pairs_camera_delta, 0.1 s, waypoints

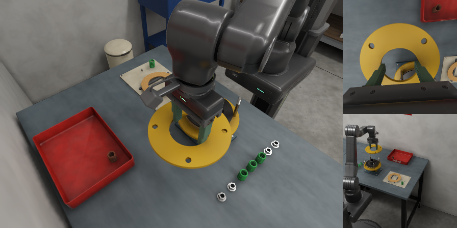R 40 29 471, 1 64 77, -65 -58 49, 69. Base. Camera 581, -1 -64 -77

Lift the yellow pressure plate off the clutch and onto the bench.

position x=-26 y=+66 z=-2 rotation rx=-0.1 ry=+0.1 rz=+0.5 grip=+16 | base forward=+0 left=+0 turn_left=+0.0
